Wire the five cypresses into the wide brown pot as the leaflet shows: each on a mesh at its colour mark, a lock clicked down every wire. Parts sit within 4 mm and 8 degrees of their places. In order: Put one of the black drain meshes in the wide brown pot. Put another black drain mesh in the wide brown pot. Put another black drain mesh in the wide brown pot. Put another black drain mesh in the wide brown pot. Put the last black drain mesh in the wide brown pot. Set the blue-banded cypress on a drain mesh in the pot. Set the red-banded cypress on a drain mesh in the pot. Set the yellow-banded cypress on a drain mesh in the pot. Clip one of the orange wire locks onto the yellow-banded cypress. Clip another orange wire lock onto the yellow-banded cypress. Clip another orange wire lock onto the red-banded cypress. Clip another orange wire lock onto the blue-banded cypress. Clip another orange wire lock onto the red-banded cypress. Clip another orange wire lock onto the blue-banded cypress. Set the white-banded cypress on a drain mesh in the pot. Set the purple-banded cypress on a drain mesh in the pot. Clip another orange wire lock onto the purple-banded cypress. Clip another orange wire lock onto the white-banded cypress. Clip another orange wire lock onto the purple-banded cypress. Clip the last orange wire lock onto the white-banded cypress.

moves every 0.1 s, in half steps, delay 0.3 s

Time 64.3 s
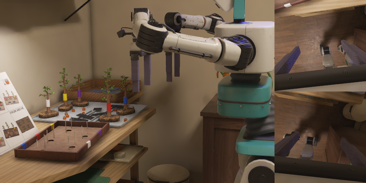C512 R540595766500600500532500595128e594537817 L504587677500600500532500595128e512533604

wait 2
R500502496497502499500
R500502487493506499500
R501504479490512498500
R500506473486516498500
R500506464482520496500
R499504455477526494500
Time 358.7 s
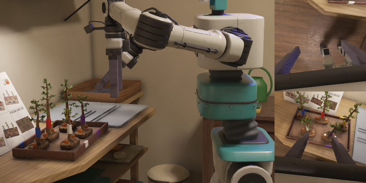C512 R464585675434574510514500599070e509546743 L484577610500600500505500600128e511523542

hold
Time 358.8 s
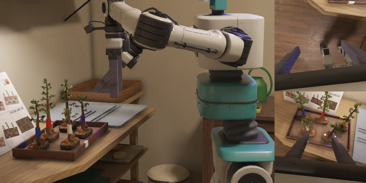C512 R464585675434574510514500599070e509546743 L484577610500600500505500600128e511523542

done
